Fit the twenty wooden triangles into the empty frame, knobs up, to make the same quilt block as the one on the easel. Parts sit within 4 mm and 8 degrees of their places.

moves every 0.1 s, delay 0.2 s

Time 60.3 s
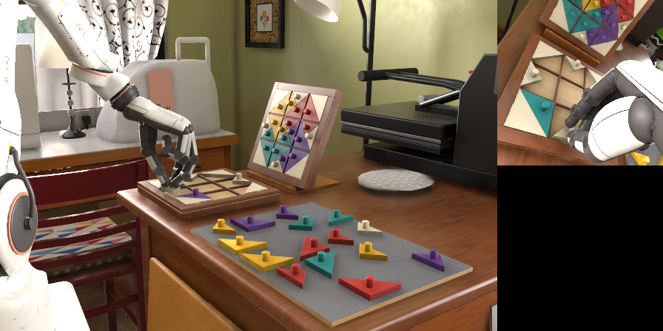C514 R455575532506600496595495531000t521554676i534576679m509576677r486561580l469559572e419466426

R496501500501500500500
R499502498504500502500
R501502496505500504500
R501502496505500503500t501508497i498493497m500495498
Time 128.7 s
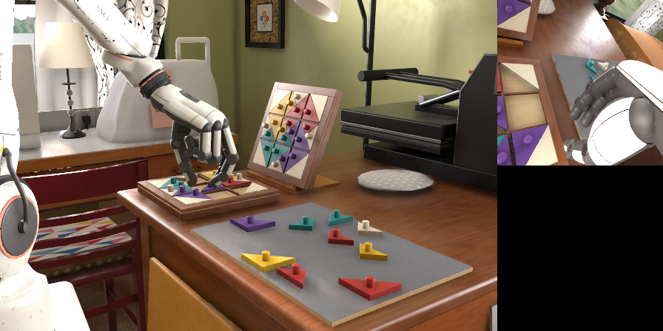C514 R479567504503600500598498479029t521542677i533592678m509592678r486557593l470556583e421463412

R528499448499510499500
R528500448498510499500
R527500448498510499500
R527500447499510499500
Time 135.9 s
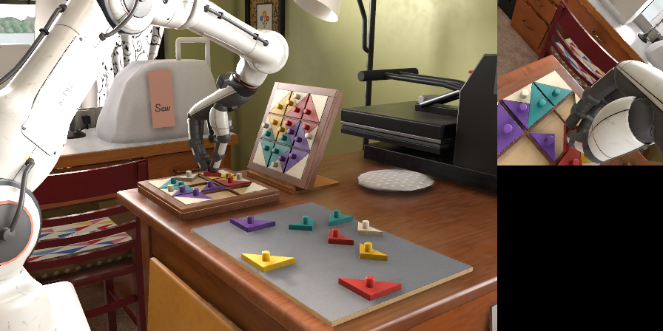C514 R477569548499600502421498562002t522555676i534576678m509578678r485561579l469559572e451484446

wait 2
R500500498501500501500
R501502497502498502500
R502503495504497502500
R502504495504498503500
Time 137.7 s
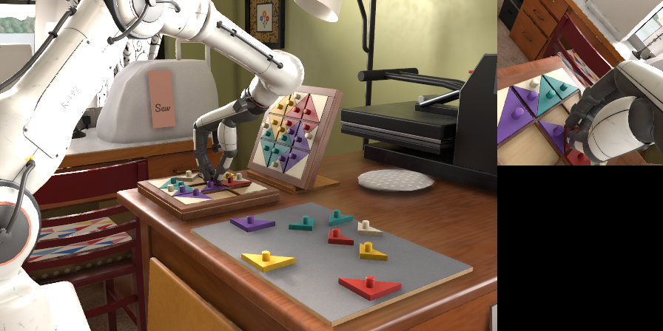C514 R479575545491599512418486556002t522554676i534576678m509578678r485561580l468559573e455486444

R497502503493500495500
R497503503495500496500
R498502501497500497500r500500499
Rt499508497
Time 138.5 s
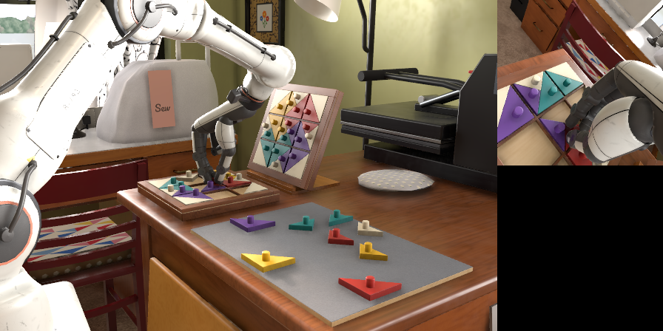C514 R479577546498600501418498557001t522555676i534577678m509578678r486561580l469560572e454487448

R500499499t500499500i501500500m500501500r500499500l500500501
Ri500501500
R499499499t500498500i500502500m500502500
R499498499t500498500i500503500m500503500
R499497499t500496500i500504500m500504500
R500492499t500490500i500511500m500510500r500498506l501498505
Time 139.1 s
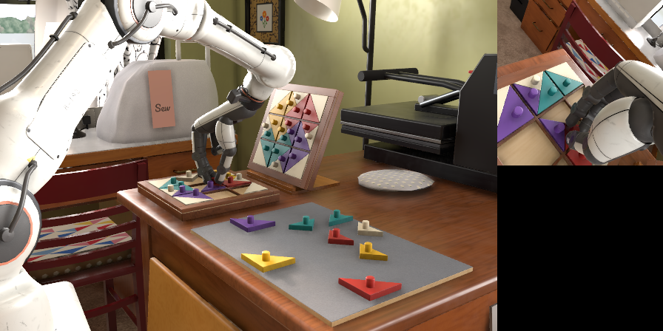C514 R479577546498600501418498557006t522552676i534579678m509580678r486560580l468560573e454487448

R500486498t500490500i499511500m500510500r500498505l500499505
R502482496t500493501r500498510l501499505
R505482494500501500500l500500504
R515484487500502501500r500499506l502497505
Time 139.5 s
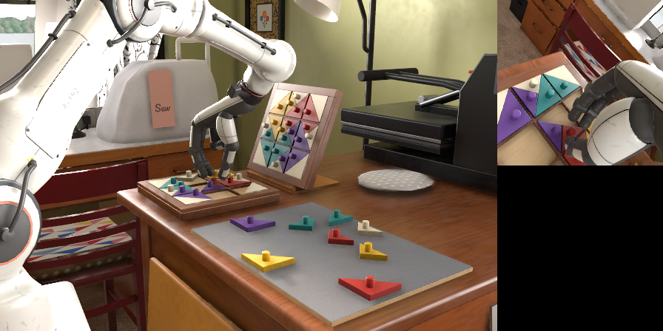C514 R480572545498600502418497557028t522542676i534591678m509591678r486558587l468558578e453486447

R526489477500503501500r500500503l501498504
R537494467500505500500l501499503
R542497462500506500500r500500501
R544498461500506500500
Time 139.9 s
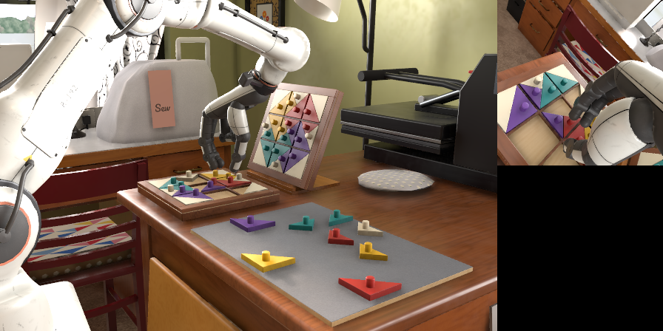C514 R490567537498600502421497561029t522541677i533591678m509592678r486557593l470556583e456484441

R545500460499505500500
R545499460499505500500
R545499461499506500500
R545499460499506500500
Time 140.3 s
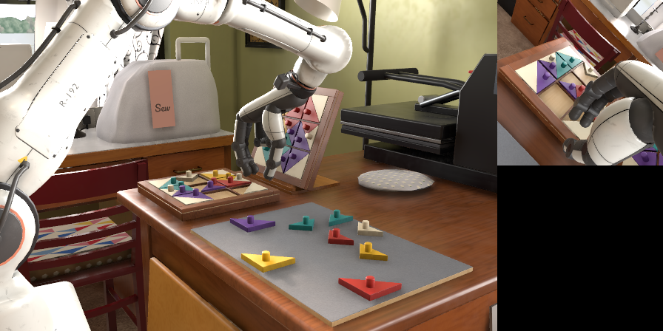C514 R510567520497600503426496567029t522541677i533591678m509592678r486557594l470556584e462483434

R545500460499505500500
R546501460499505499500
R545503461499506499500
R544505461499506499500
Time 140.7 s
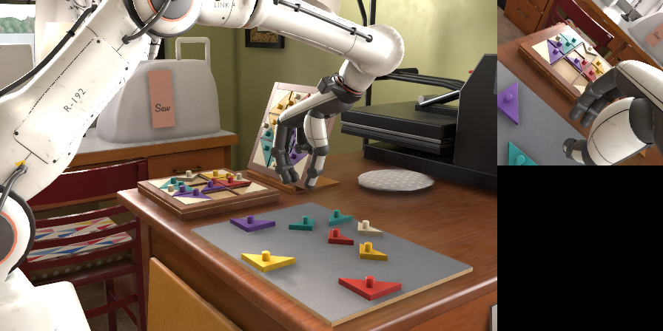C514 R530567503497600503432496573029t522541677i533591678m509592678r486557594l470556584e470486427

R543507463500505500500
R538509467499504500500
R530510474499504499500
R518508484
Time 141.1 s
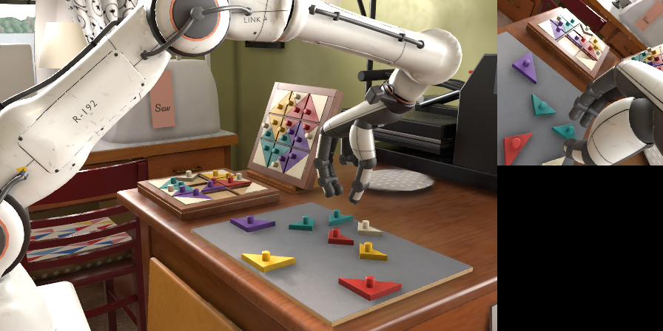C514 R549570486497600503438496579029t522541677i533591678m509592678r486557594l470556584e480493422

R509505491
R503502497
hold
R499499500500501500500
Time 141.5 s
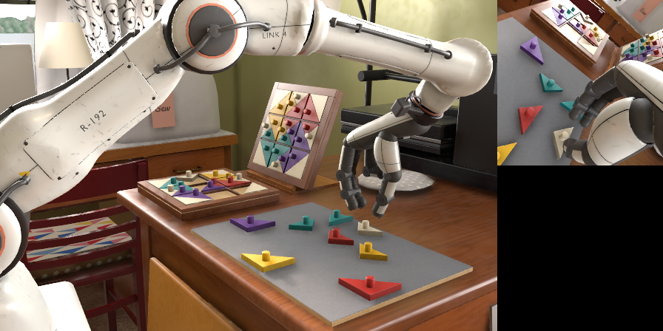C514 R554573482498600503440496580029t522541677i533591678m509592678r486557594l470556584e484496421

hold
Rt500502500i500499500m500499500
R499503497t500506500i500495500m500495500
R498508494
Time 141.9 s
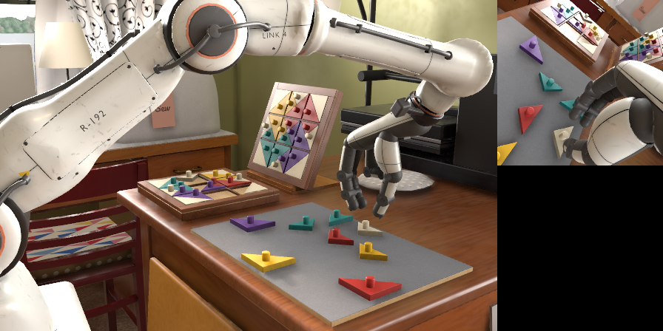C514 R554573482498600503440496580029t522542677i533591678m509592678r486557594l470556584e484496421

R498511494t500506500i500495500m500495500
R499511496t500505500i500495500m500495500
R499510497t499505500i500495500m500495500
R499507498t499505500i500495500m500495500
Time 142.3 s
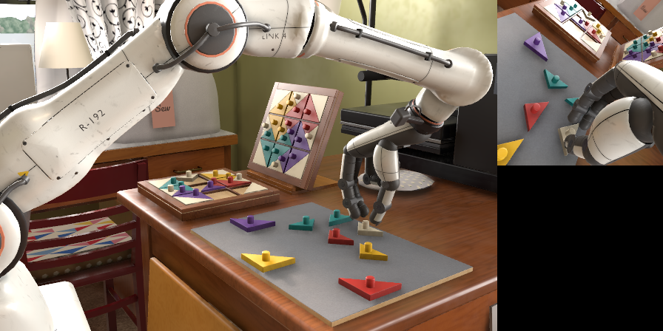C514 R554578480498600503440496580014t522549677i533585678m509585678r486557594l470556584e484495420

R499503499t500505500i500495500m500495500
R499501500t500505500i500495500m500495500
Ri500499500m500500499
Rt500505498i500498499m500498498r500500499
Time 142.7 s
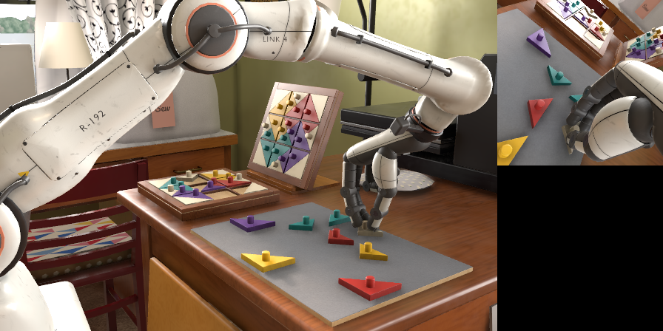C514 R554580480498600503440497580004t521554677i534579679m509579679r486557594l470556584e484496420

Rt501508497i499497498m500496498r500501496l500500497
Rt501510496i499495498m500494498r500500496l501501496
Rr500500496
Rr500500496l501501496
Rt501510497r500500496
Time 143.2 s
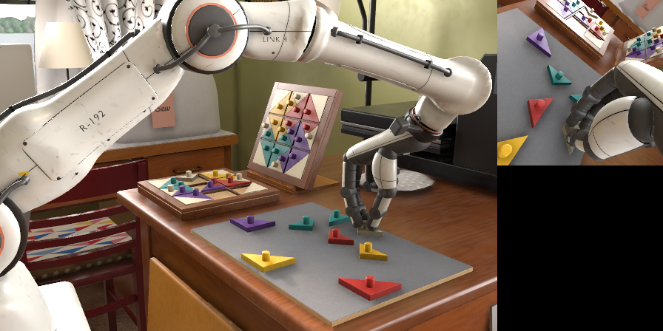C514 R554580480498600503440497580002t521556676i534578678m509579678r486557590l470556581e484496420

R499494499r500501496l500501497
R499486499r500501496l500501497
R497478501500501500500
R494476503500503500500r499501496l500501497
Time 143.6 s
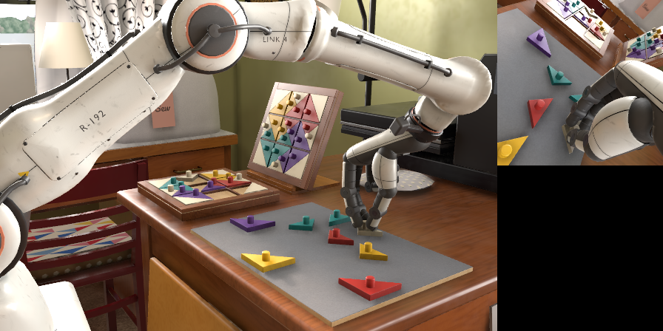C514 R554578480498600503440497580001t522556676i534578678m509578678r486558585l470558577e483495420

R486477509500509499500
R476480515499516499500
R466486520499522499500r500502498l500501499
R461492524500526499500
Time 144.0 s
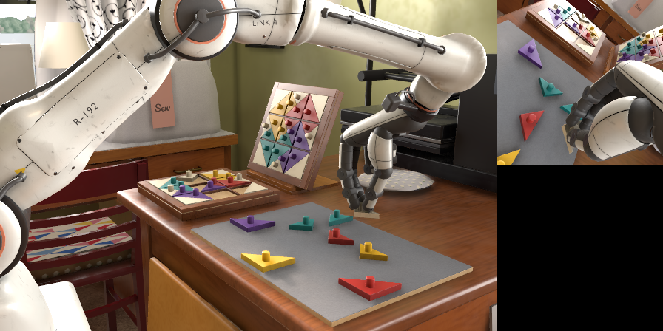C514 R550569483498600502449497586001t522556676i534578678m509578678r486559581l469559573e474486418

R458495526501528499500
R458497527501528499500
R457499527501528500500
R458500526501527499500
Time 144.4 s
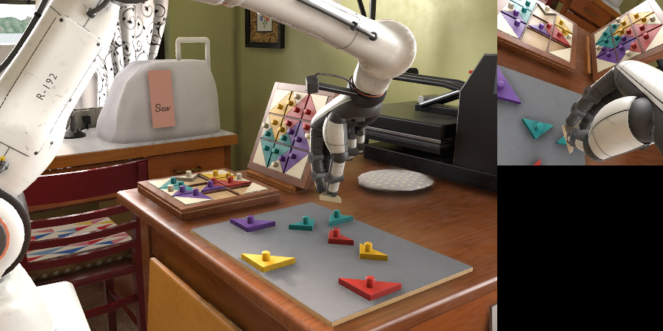C514 R533566493500600501486498599001t522556676i534578678m509578678r486560579l469560572e452471415

R462499523501525499500
R466498520501522499500
R471499518501520499500
R474500516500517499500
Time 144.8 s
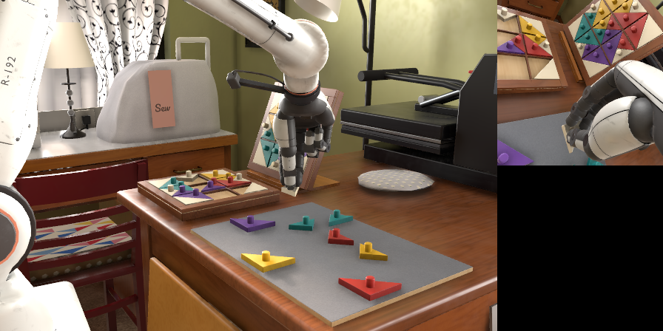C514 R517566504500600502525498597001t522556676i534578678m509578678r486560579l469560572e435464410

R478500513500514499500
R481500512500512500500
R482500512501512500500
R481501511500513500500
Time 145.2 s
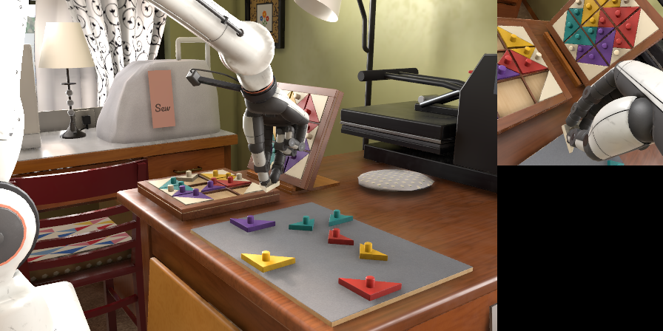C514 R506566511501600501548498588001t522556676i534578678m509578678r486560579l469560572e429463408

R481501511500513500500
R482501511500512500500
R482502511500512500500
R482502512500513500500
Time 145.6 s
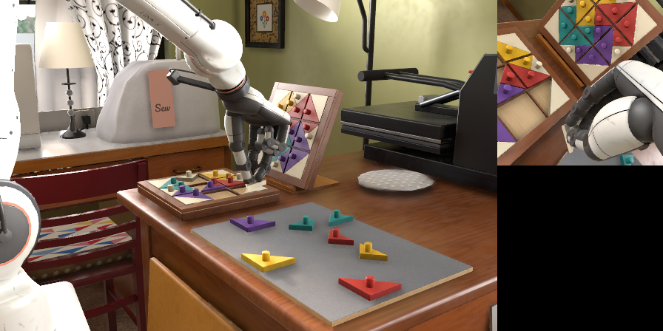C514 R498567517501600501563498577001t522556676i534578678m509578678r486560579l469560572e426463409

R480503513500514500500
R481504512500513499500
R487503508501509499500
R494502504501505500500
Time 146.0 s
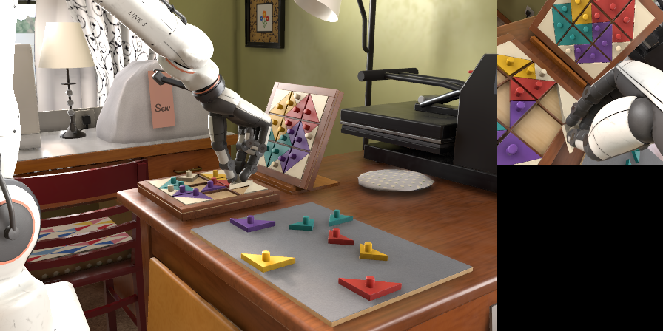C514 R490569523501600501577498563001t522556676i534578678m509578678r486560579l469560572e425463412

hold
hold
R500499499
R499500499500500499500
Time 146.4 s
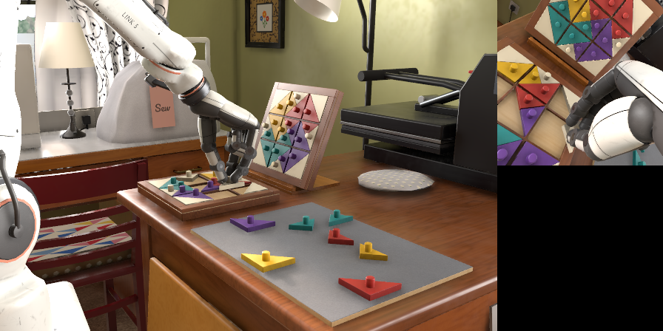C514 R487570525502600502581497558001t522556676i534578678m509578678r486560579l469560572e425463413

R497502499501500498500
R496504500502500497500
R496504499502500497500
R496504499502500497500
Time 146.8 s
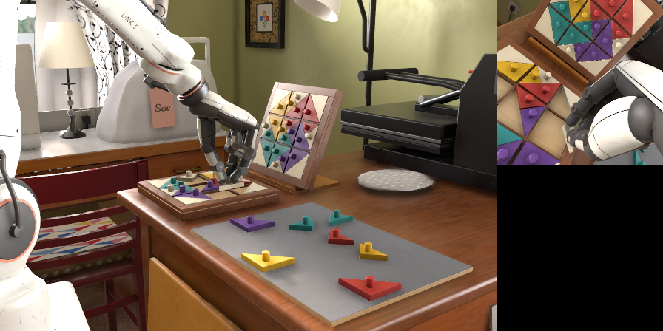C514 R487571525504600502581495558001t522556676i534578678m509578678r486560579l469560572e424463413

R496504500502500497500
R497504500502500498500
R499504499501500499500
R500505498
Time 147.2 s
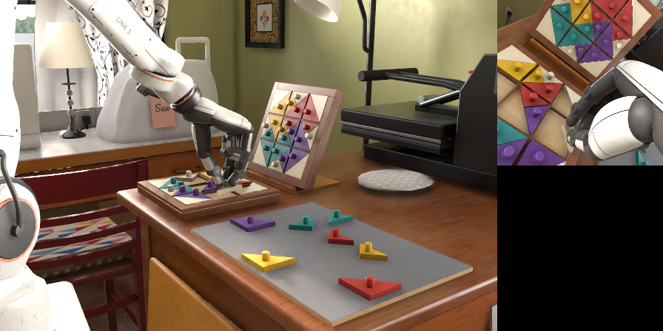C514 R485573525508600505581490558001t522556676i534578678m509578678r486560579l469560572e424463413

R500505499
R499504498
R499502496
R498501494
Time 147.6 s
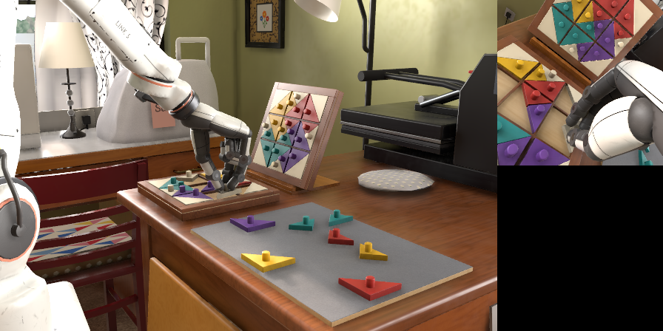C514 R485575525509599506581489558001t522556676i534578678m509578678r486560579l469560572e424463413

R500500496499500501500
R502501498497500504500
R503502500497500506500
R503502501498500505500
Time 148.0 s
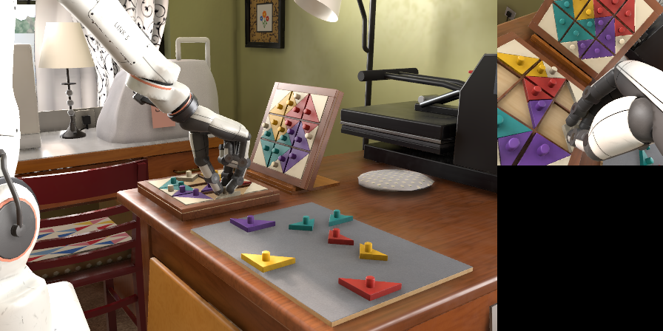C514 R485576524508600504581491558001t522556676i534579678m509578678r486560579l469560572e424463413

R502501501
hold
R500501499500500500500
hold
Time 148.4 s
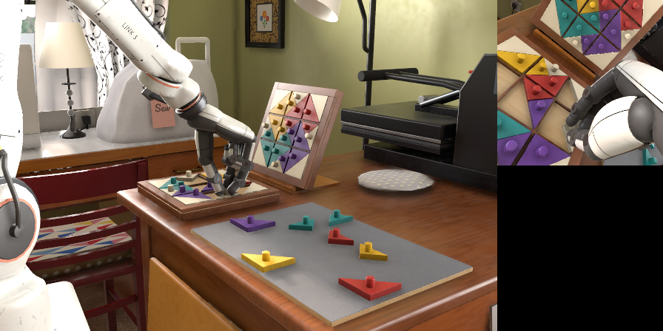C514 R485577524502600502581497558001t522556676i534579678m509578678r486560579l469560572e425464415

Rr499501500
R500500499t500505498i499498499m500499499r500500501l501499501
Rt500496500i500505500m500506500r500499505l501498505
R500499499t500487500i500511500m500512500r500497512l501498507
Rt500485501i501511501m500512501r500499508l501497509
R500498499t500487500i500508500r500500503
